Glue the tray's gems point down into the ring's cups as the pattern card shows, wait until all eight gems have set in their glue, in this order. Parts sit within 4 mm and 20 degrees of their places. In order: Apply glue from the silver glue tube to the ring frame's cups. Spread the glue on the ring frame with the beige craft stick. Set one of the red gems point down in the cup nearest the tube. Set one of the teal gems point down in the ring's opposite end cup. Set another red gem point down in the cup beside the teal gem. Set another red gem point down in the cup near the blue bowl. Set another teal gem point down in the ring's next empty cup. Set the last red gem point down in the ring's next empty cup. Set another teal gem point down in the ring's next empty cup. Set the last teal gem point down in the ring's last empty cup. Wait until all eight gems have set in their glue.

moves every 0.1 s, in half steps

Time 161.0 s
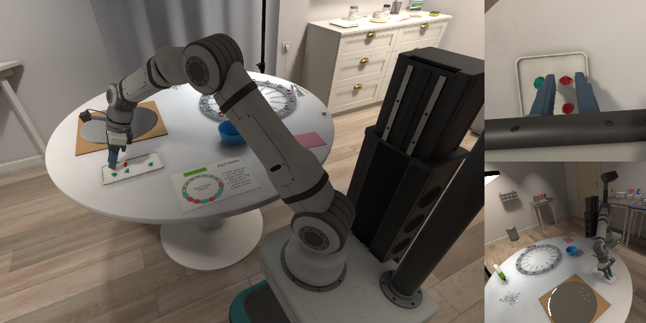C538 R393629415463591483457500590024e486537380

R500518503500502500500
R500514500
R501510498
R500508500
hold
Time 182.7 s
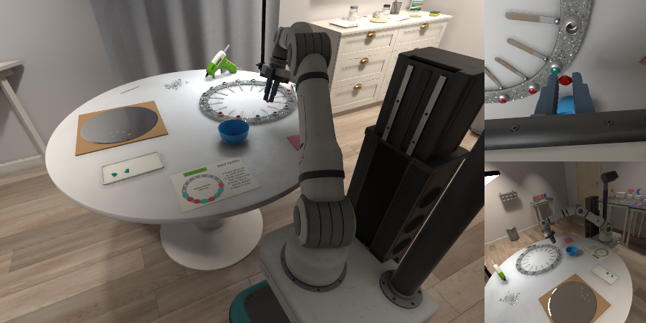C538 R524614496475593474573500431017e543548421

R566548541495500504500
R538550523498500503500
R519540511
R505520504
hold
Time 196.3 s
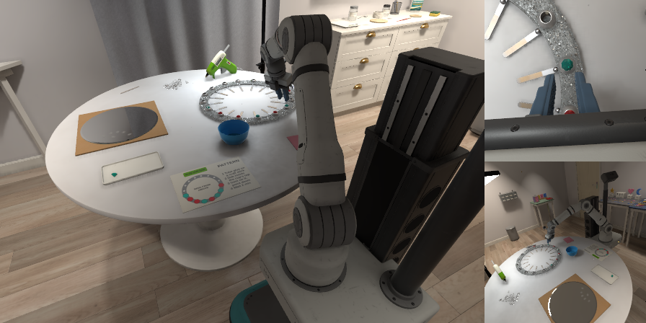C538 R541617510528592528574498433024e536534407

R408456435487492501500
R394478425486490502500
R392492424483488503500
R392500424480486503500
R392502424480486503500
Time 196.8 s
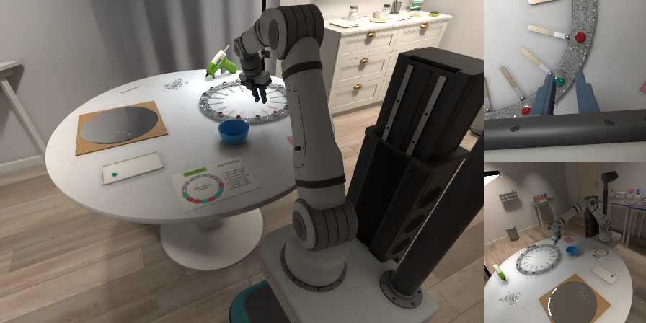C538 R515613491524595518581491442024e528528397

R391502422480486503500
R392502424479484505500
R392502424479484505500
R392500424478484506500
R392500424478482506500
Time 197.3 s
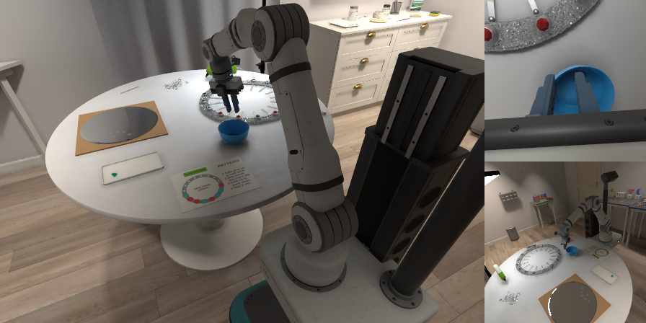C538 R488613472519598504588484455024e519526391

R394500425477482508500
R394500425478482509500
R393502426478482509500
R393502426478482509500
R394500425478482509500
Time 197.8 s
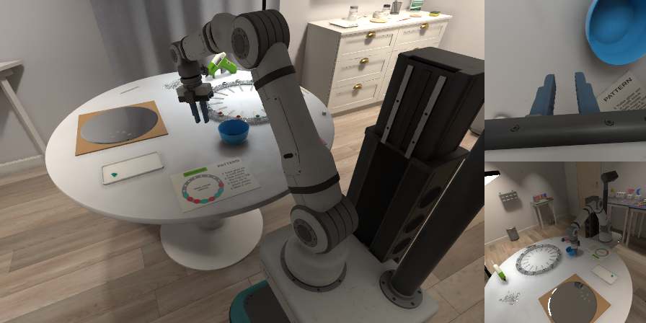C538 R461613453513598488595484473024e509529389

R392500424480484510500
R392500424480484510500
R393500426480484510500
R394500425482484511500
R392502424483484513500
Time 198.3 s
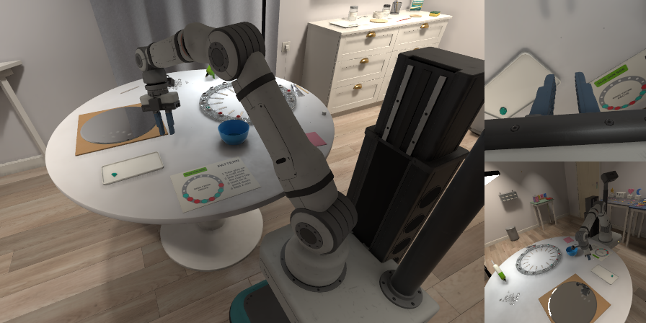C538 R434613434508596474599489489024e497534387

R392500424485486511500
R392500424485488511500
R392502424486488509500
R394516425486488509500
R400532429488490509500
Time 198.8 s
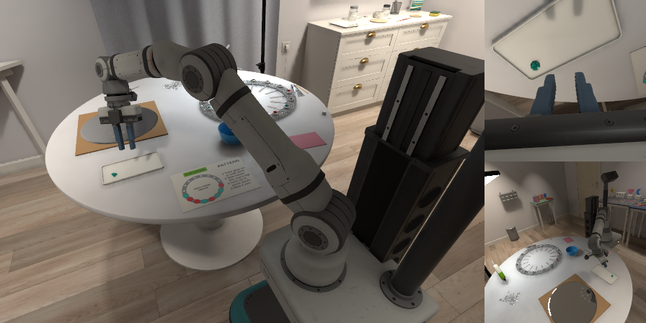C538 R407615414504593463600496501024e483543385

R421552445491492508500
R447564461494496505500
R470560480495498504500
R486544492
R495520496
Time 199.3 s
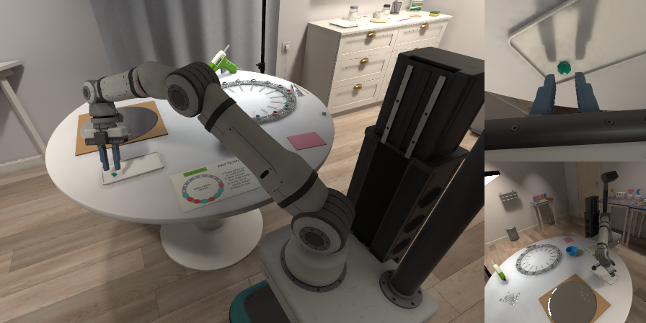C538 R397627407502591459600500505024e474552385

R498508499
R500500500
hold
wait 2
R500506500500498500500
R502514501
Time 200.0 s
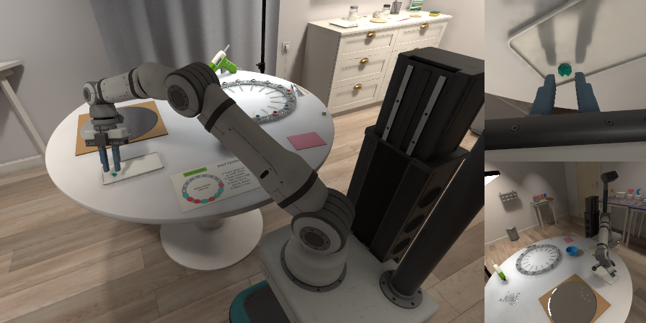C538 R397629407502591459600500505024e473552385

R502518501500498500500
R502516501
R500512500
R500508500
hold
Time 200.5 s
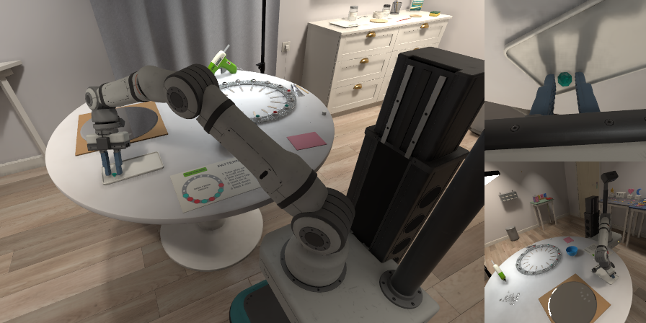C538 R397632407502591459600500506024e473553385

hold
R500500500500500500491
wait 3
R500500500500500500496
hold
hold
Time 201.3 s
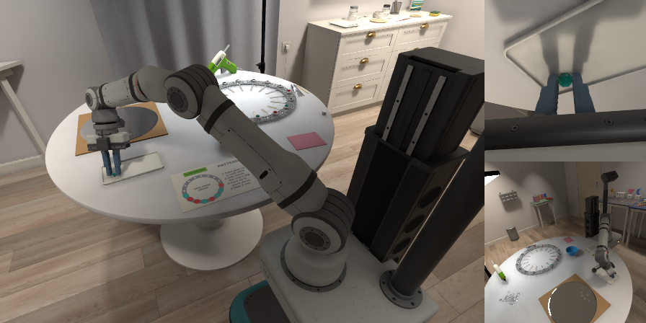C538 R397632407502591459600500506017e473553385

R503484502
R508466506
R519438514504502498500
R534424525505504496500
R558422545506508495500
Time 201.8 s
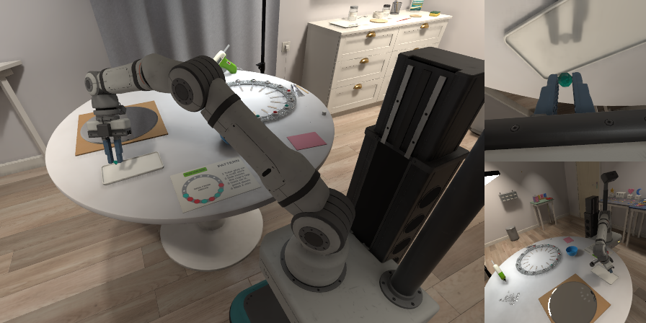C538 R402620411503592462600499504017e476549384

R582438565508508493500
R596462578512510491500
R601482582513510489500
R605496584513512489500
R606500582514512491500
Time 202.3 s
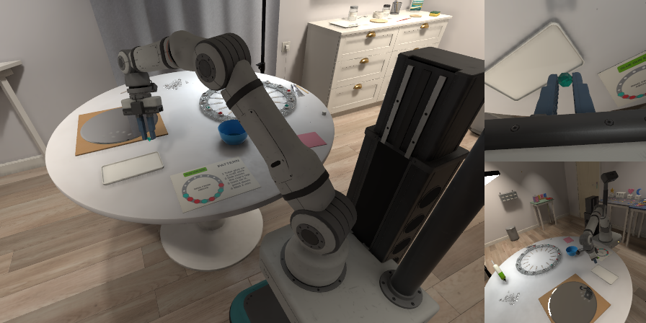C538 R426613430506595470599491494017e490539388

R606500582517514490500
R605500584517514490500
R605500584517516490500
R603500583517516490500
R604500581520516490500
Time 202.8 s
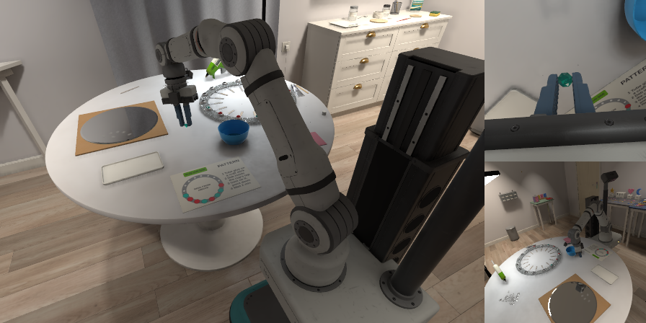C538 R453613451511598483597486479017e503533391

R603500583520516490500
R603500583520516490500
R603498583519516491500
R604500581520516493500
R603498583520518493500
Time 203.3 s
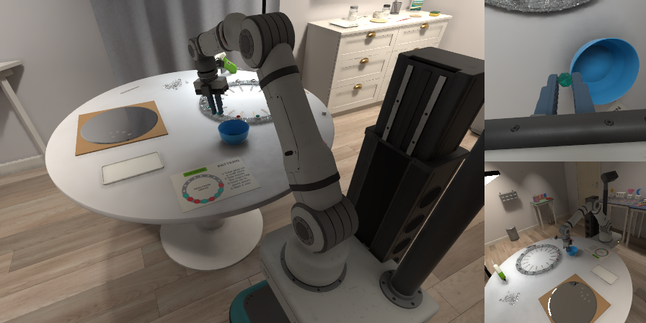C538 R479613472516599497592484463017e513531395

R601500582520518493500
R603500583520516493500
R604500581522516494500
R603498583521516495500
R603500583520514497500
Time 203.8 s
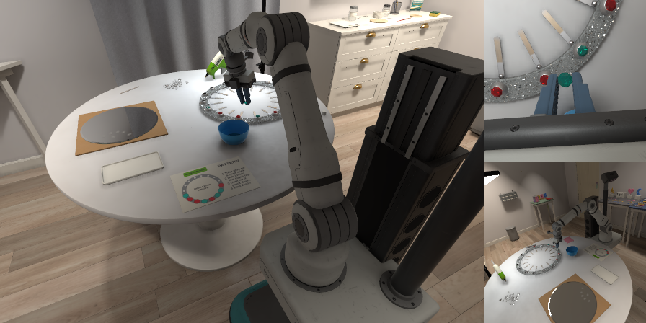C538 R505613493521597511584487448017e522532401

R603500583520514497500
R605500584518514496500
R605500584518514496500
R605500584517512497500
R604498581517512497500
